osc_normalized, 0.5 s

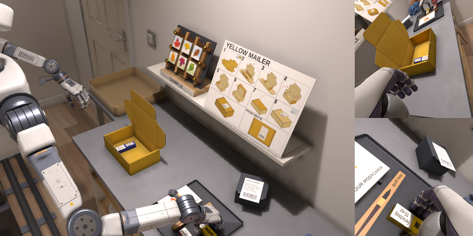R 496 -558 844, -1 0 -100, 100 1 -1, 47, tips 15 16 125, 21 78 126, 4 77 126, -13 78 122, -27 80 110. L 389 291 988, 5 -7 -100, -47 88 -9, 50, tips 15 -14 124, 21 -79 126, 4 -79 125, -12 -80 122, -27 -82 109. Base. Camera -53 -1118 1899, 49 65 -58, 79 -61 -1

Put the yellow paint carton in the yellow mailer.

[-0.002, 0.001, -0.009, 0.000, 0.000, 0.000, 0.18, 0.001, 0.038, 0.000, 0.000, -0.032, 0.000, 0.000, -0.037, 0.000, 0.000, -0.032, 0.000, -0.001, -0.019, 0.000, 0.000, 0.000, 0.000, 0.000, 0.000, 0.000, -0.04, 0.000, 0.000, 0.000, 0.000, 0.000, 0.000, 0.000, 0.000, 0.000, 0.000, 0.000, 0.000, 0.000, 0.000, 0.000, 0.000, 0.000, 0.000]
